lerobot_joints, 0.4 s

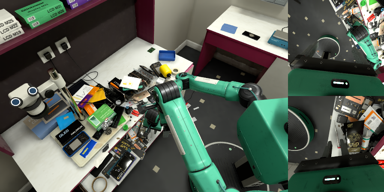R joints 64 42 -64 100 72 -100 -17, 596 -229 64, 0 0 -100, 93 -37 0, 26. L joints 111 -2 -74 65 -77 112 -108, 569 -101 424, 0 0 -100, 0 -100 0, 110. Torso joints 455. Camera 663 243 1089, -3 -60 -80, -100 9 -3
{"right_j1.pos": 64.1, "right_j2.pos": 41.9, "right_j3.pos": -64.4, "right_j4.pos": 99.8, "right_j5.pos": 72.1, "right_j6.pos": -100.3, "right_j7.pos": -16.6, "right_grip.pos": 24, "left_j1.pos": 111.0, "left_j2.pos": -1.8, "left_j3.pos": -73.7, "left_j4.pos": 64.6, "left_j5.pos": -76.6, "left_j6.pos": 112.3, "left_j7.pos": -107.9, "left_grip.pos": 100, "t1.pos": 454.9}

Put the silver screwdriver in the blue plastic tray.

{"right_j1.pos": 61.1, "right_j2.pos": 41.6, "right_j3.pos": -65.7, "right_j4.pos": 98.2, "right_j5.pos": 69.4, "right_j6.pos": -96.8, "right_j7.pos": -18.3, "right_grip.pos": 24, "left_j1.pos": 111.0, "left_j2.pos": -1.8, "left_j3.pos": -73.7, "left_j4.pos": 64.6, "left_j5.pos": -76.6, "left_j6.pos": 112.3, "left_j7.pos": -107.9, "left_grip.pos": 100, "t1.pos": 454.9}
